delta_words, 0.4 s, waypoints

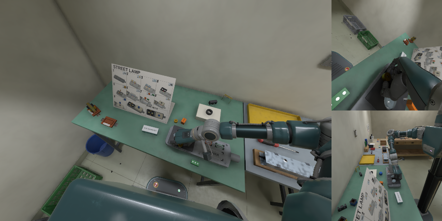R 79 615 197, -2 100 3, -99 -2 10, 15, tips 16 26 107, 18 68 108, 6 45 69, -10 42 62, -21 41 56. Base. Camera 1511, 0 82 57, 100 0 0

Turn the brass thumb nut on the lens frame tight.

R away 1 tipaway 0 close 8t488506499i511493499m500500499r500500499l500500500 B500500500
